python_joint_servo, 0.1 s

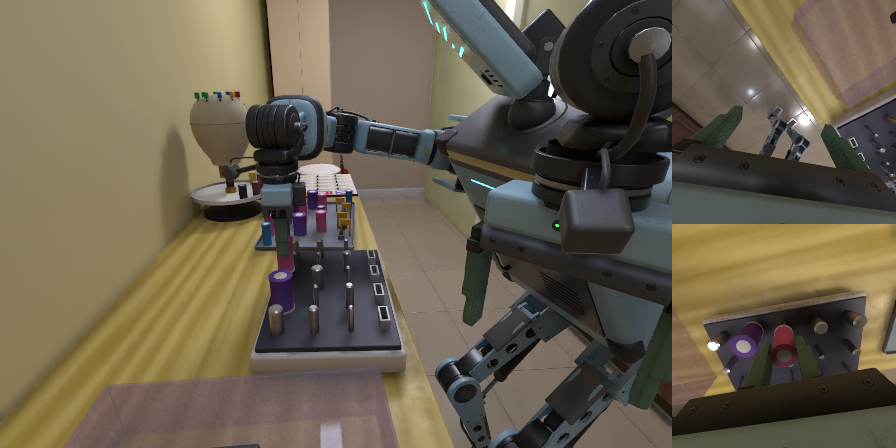R joints 134 18 -87 78 -81 98 -107, 571 -73 146, 0 -1 -100, -20 -98 1, 31. L joints 19 125 31 119 126 -85 69, 404 331 219, 0 0 -100, 47 -88 0, 110. Torso joints 313. Base. Camera 619 498 414, -23 -90 -38, -97 26 -2
right.servo_j([2.338, 0.310, -1.525, 1.370, -1.419, 1.711, -1.866])
right.gripper.move(0.031)
left.servo_j([0.329, 2.187, 0.547, 2.070, 2.197, -1.476, 1.212])
left.gripper.move(0.110)
torso.move(0.313)
base.move(0.000, 0.000, 0.000)

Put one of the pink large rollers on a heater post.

right.servo_j([2.313, 0.310, -1.536, 1.374, -1.434, 1.692, -1.866])
right.gripper.move(0.027)
left.servo_j([0.326, 2.188, 0.548, 2.068, 2.197, -1.475, 1.211])
